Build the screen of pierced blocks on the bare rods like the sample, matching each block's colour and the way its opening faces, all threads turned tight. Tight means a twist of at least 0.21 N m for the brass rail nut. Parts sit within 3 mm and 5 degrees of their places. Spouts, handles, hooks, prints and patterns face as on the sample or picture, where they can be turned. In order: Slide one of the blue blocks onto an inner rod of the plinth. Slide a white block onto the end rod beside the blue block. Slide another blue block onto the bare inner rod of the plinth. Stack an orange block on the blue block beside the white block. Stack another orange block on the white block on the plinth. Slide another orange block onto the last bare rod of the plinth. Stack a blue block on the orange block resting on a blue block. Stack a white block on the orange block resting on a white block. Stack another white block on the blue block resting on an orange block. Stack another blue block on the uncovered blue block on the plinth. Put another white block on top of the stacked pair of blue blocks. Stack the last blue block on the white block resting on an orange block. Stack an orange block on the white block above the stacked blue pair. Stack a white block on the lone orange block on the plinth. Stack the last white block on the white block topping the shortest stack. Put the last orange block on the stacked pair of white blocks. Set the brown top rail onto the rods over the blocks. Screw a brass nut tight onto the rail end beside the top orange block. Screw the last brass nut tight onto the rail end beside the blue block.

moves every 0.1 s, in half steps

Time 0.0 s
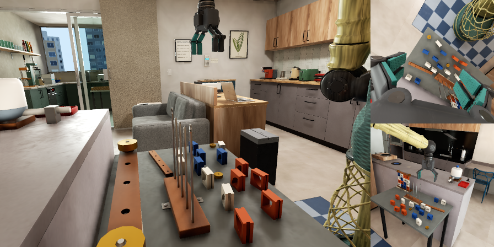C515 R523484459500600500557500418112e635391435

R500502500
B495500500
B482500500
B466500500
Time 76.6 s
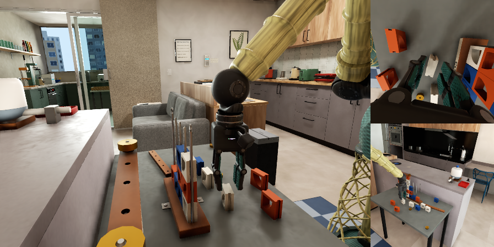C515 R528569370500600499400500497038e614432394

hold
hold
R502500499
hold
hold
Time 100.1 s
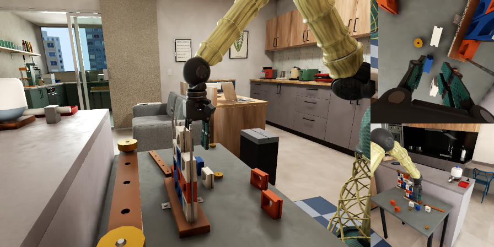C515 R511562415500600500403500476038e591422447

R507550533e482512524
R502524518
R502510506
hold
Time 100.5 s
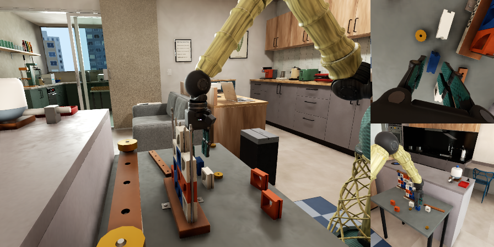C515 R511569420499600499403499476038e588424450

hold
hold
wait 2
R501500497
hold
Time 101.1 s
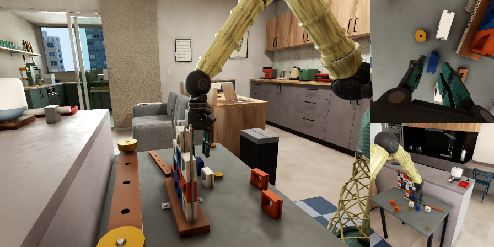C515 R511568420499600500403499476038e588424450

hold
hold
R501518502
R499534503
R498538501
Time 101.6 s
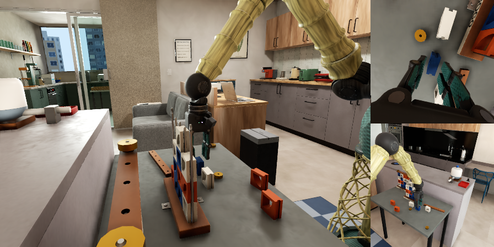C515 R511572420499600500403499476038e587426449

R499530498500500500475
R502518499
R502506499500500500500
hold
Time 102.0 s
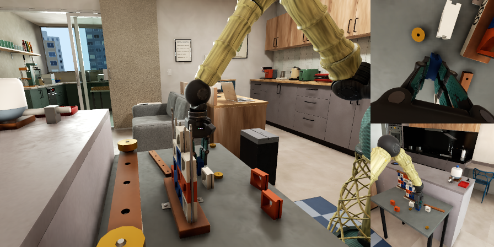C515 R511576420500600500403500476022e585428448

R500500500
R500492500
R502480499500498500500
R502468492500484500500
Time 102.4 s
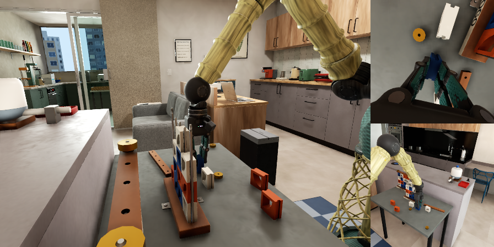C515 R511573420500600500403500474022e586427448

R498458482500466500500
R497446473502444499500e513478539
R496434464500428500500e514478551
R497428462500422500500e512480555
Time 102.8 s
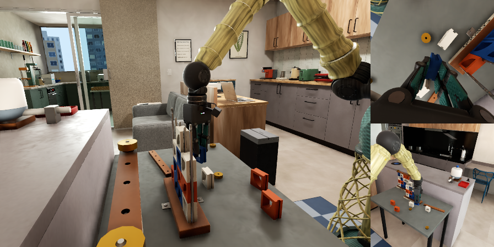C515 R510560413500600500424500435022e588423455

R497428459500422500500e508486552
R498432456500420500500e504492550
R497434452500420500500e499498546
R501434447499420498500
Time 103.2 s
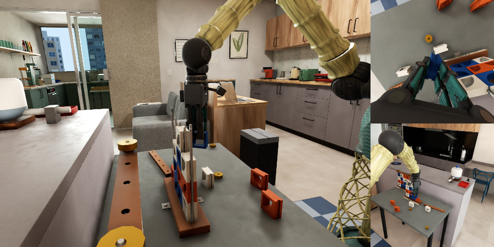C515 R510545404500600500474500403022e588422465

R502436444498422497500
R505438437500422496500
R507442434501420497500
R505444430502420496500e480520499
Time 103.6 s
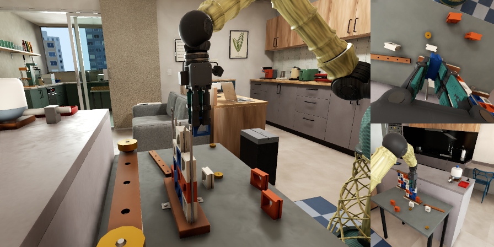C515 R511531390502600501533501406022e586424469

R503446431502420496500
R500450433502420496500
R497456433502420496500
R494458435502420496500
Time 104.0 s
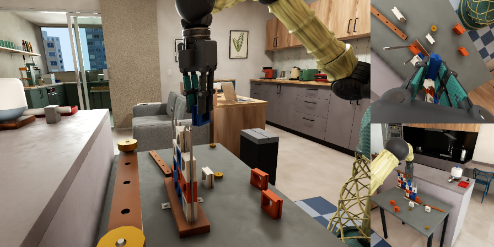C515 R510520376503600505581500441022e581430464

R490462437503420498500e479526464
R486466438503420498500
R483468437504422500500
R481476438503426501500
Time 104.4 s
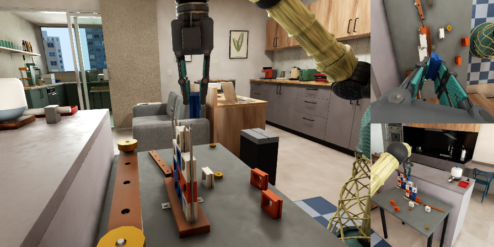C515 R507512362501600509600500496022e576436455

R481484441503434501500
R484498453501454502500
R487508468501476502500
R495506484
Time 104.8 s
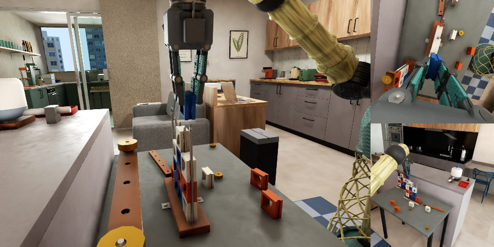C515 R504512353497599511597500525022e575441445

R500504496
R500502500
hold
R500502500
R501512502499500498500e494508506
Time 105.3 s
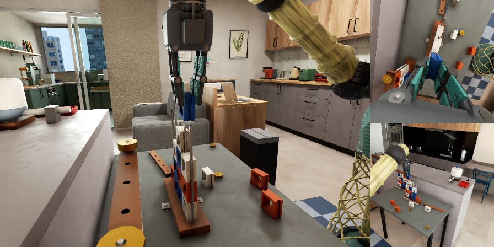C515 R503512353497599510597500524022e574441444

R499524503e490512507
R499532503
R502528499499500498500
R503518498494500499500
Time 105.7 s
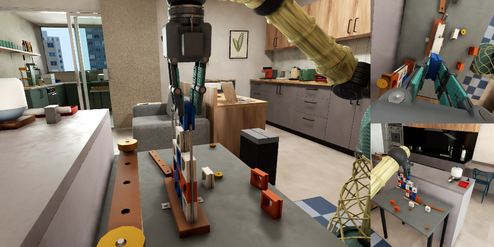C515 R503517354498599510597499524022e572444446

R502510499489500498500
R501510502486500497500
R499514503488500496500
R500526500492500498500
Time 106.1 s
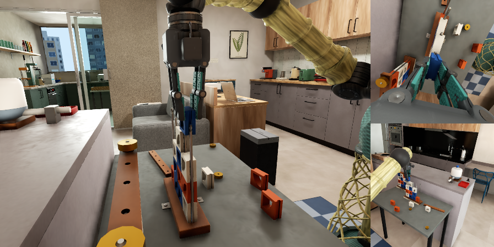C515 R503520354500600501597499525022e570445451

R502538499
R500552500
R500560500
R500550500
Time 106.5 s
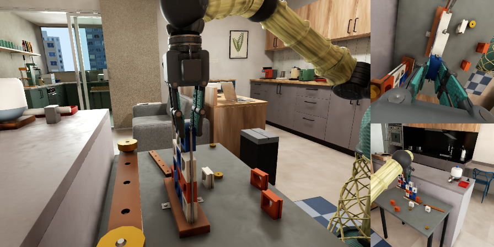C515 R503530354501600500597499525022e568448451

R500528500500500500516
R501512502
R502506499e496504505
R502502499e498502504
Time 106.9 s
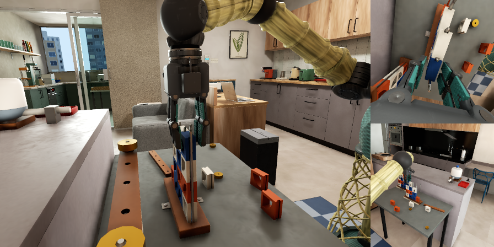C515 R503534354501600500597499524038e567449451

R500498500
R500480500
R502458499
R502434499
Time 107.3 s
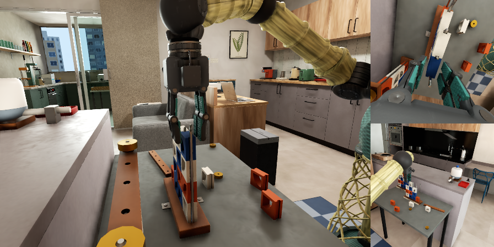C515 R503530354501600500597499525038e568448452

R506422501
R517438504499498498500
R536470508
R564508514497496499500e513474549
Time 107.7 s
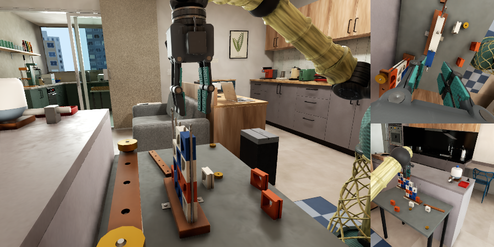C515 R507517355501600499597499525038e572442454

R590536518494496499500e511474564
R598562522496496500500e509480558
R593586518
R582606516502498499500
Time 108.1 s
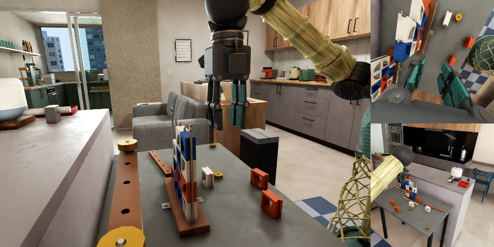C515 R524526358500600497596501528038e574438465

R571612514504500500500
R569612515504500500500e495506489
R573608513503498501500e494508487
R571602514e496506483
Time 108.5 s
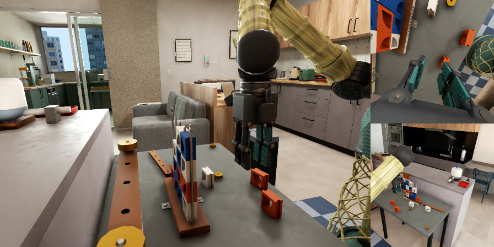C515 R540550361500600499596500528038e573439463

R568592513502498499500e500504481
R550566508e499504484
R529542505e499502491
R511520502
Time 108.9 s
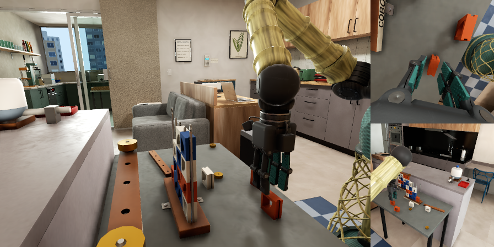C515 R552568364500600500596500529038e572441459

hold
hold
hold
R500518500
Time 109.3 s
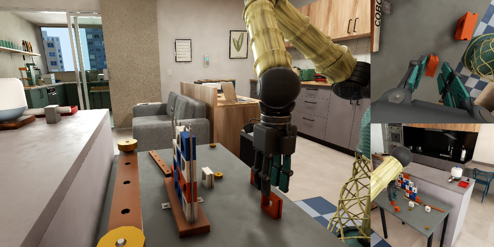C515 R553569364500600500596500530038e572441459

R499534498
R501538497
R500532500498500501475
R501518502
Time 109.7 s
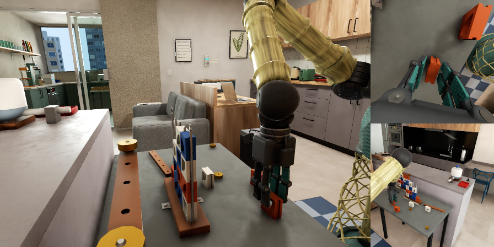C515 R552576364500600500595500530030e571443456

hold
hold
hold
R502492499
R498480501e505492516
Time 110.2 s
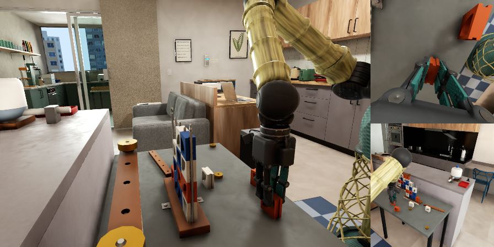C515 R552575364500600499596500530022e571443456

R486466504e505490526
R472454509e505488533
R452434514502502499500e505486544
R438420521e506486553
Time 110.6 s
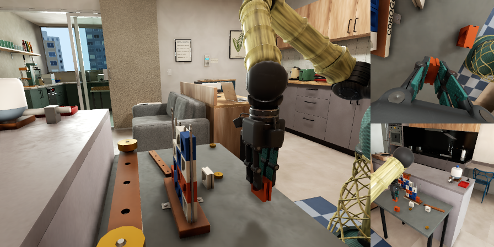C515 R545563366500600500596500529022e571441462

R428412525500502500500e507486555
R424412526e508486549
R421414525498502501500e507492543
R421416525498504501500e506494539
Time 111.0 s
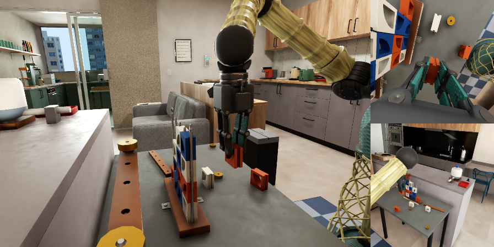C515 R528543372500600499596500527022e572440473

R422416527e505496530
R421416525500502500500
R421414525
R423416524501502502500
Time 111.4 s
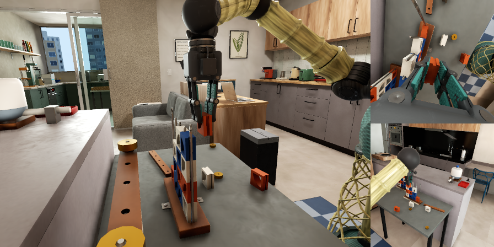C515 R511525378501600498597500526022e573440478

R425432520502502503500
R429456515504502502500
R444484510
R464502504
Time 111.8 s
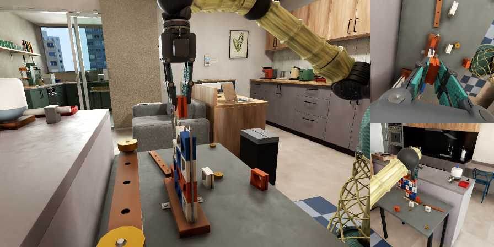C515 R497516381501600500597500525022e572441475

R485506503
R497502499e498502504
hold
hold
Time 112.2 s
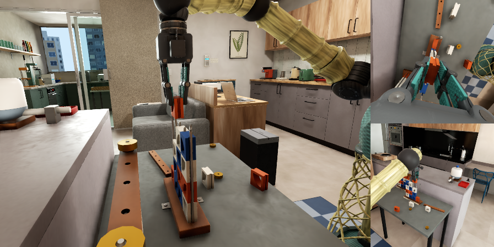C515 R496517381500600500597500525022e571442474

R500504500
hold
hold
R503502501
hold
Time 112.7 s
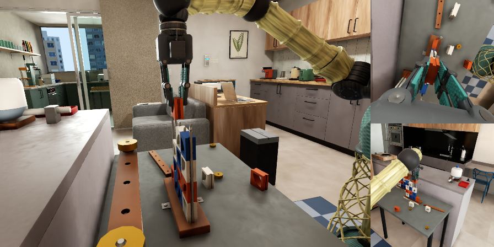C515 R496517381500600500597500525022e570442474

hold
hold
R502506499499500503500
R503510501498500504500
R501514502
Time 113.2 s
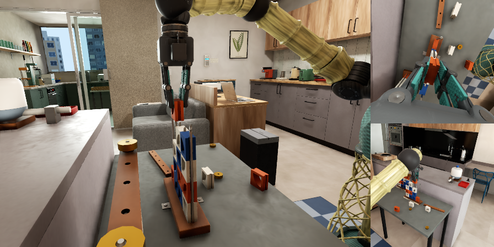C515 R496518382498600499597502525022e571442475

R501516502
R500530500
R501546502
R501558502
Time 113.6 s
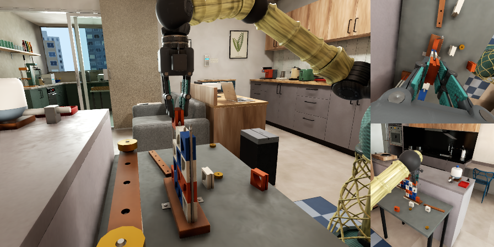C515 R496525382498600498597502525022e570444476

R500562500
R500548500e490516499
R502528499500500500516
R503512501
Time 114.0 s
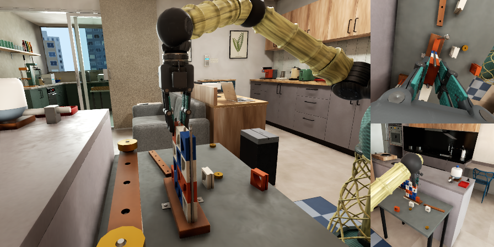C515 R496534382498600499597502525030e567447475

hold
hold
R502498499
R502482499
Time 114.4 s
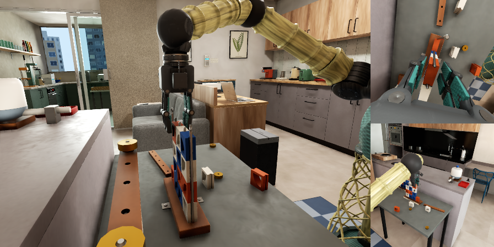C515 R496534382499600499597502525038e567447475

R502462499
R502448499
R506446501503500501500
R524464508512502504500
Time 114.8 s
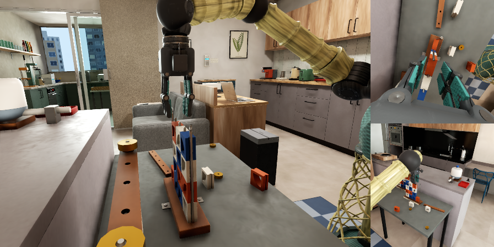C515 R497523382498600500597502525038e570443475

R547490517523502506500e528460489
R568518527534502509500
R578542533541500509500
R573572531546498508500
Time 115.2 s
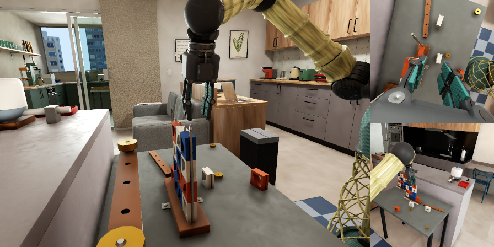C515 R511528388492596525597502525038e577434470

R558596527547496510500e518486414
R530612521547496510500e504510395
R508616516545498511500e494530380
R501612509540498510500e490544385
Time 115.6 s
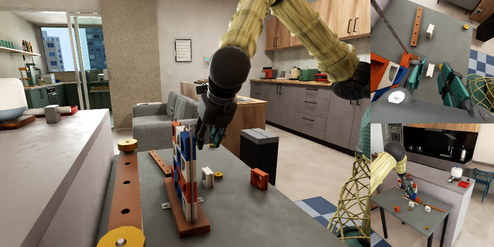C515 R517551393484582555596501527038e578436449

R503604505532498508500e489550402
R505580504518498505500e491538439
R508552502507500503500
R507524503
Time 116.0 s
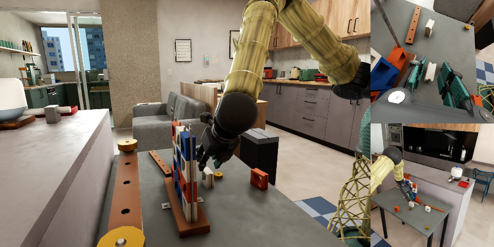C515 R518566393481574565596501527038e575445434

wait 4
R502500499
hold
hold
R500500500
hold
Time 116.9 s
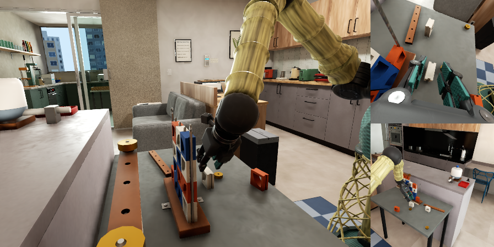C515 R518566393481574564596501528038e575445434

hold
R500512500
R500526500
R500542500
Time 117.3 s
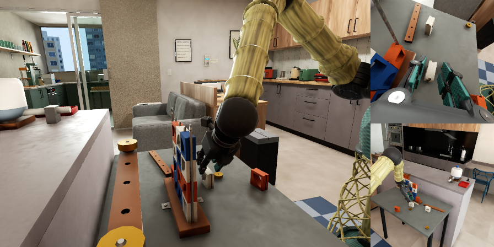C515 R518569393481574564596501527038e575446433

R501550502e486524493
R501544502
R500528500499500498475
R502514499
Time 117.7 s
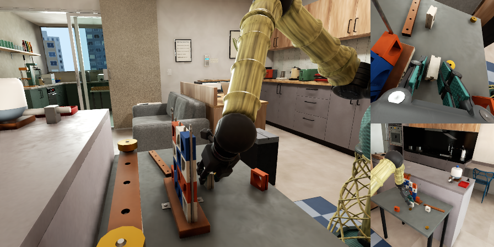C515 R518577394482574564596500527028e572451431

hold
hold
R500500500
R500490500
R502478499500504500500
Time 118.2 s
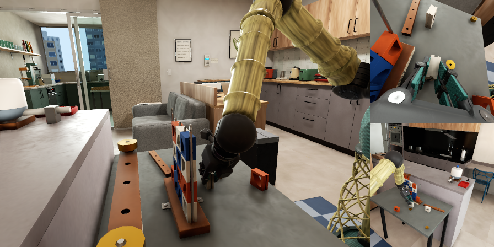C515 R518576393482574564596500527022e572451431

R504466500494518499500
R507458500487536499500
R510444501478556500500e495478563
R513430499474570500500e495474580
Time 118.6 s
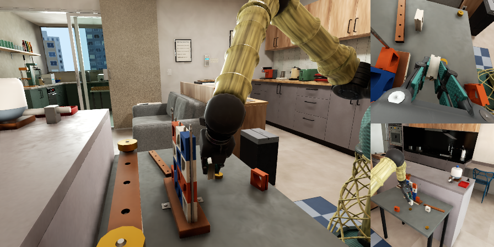C515 R519567393497580560600501503022e572447438

R514424500471576502500
R513424499473580506500
R509426499478582510500
R503428501482582512500e521458570
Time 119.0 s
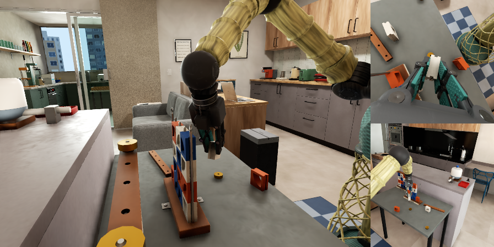C515 R522551393521591536585501447022e574439454

R497430502488584510500e523462561
R491432504491584508500
R481436503497584502500
R476438504499584498500
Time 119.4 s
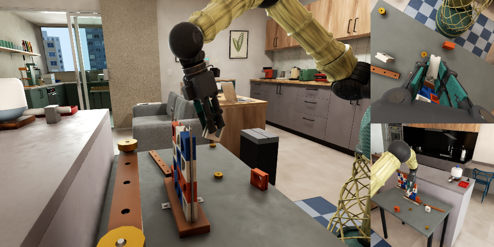C515 R520535394531594513538500407022e578432464

R470444505500584493500e510486522
R464450507501584487500e504496524
R461456506498582482500e497502525
R459458503494582480500e495506532
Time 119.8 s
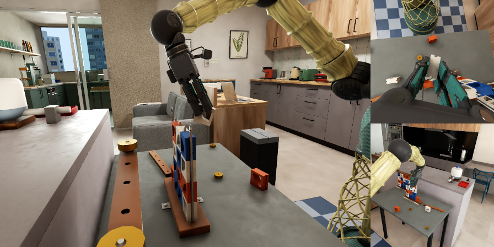C515 R512524395540591490476500403022e579431469

R456460502490580478500e492508543
R453464502485578477500
R451468501478578476500
R451472501474578479500
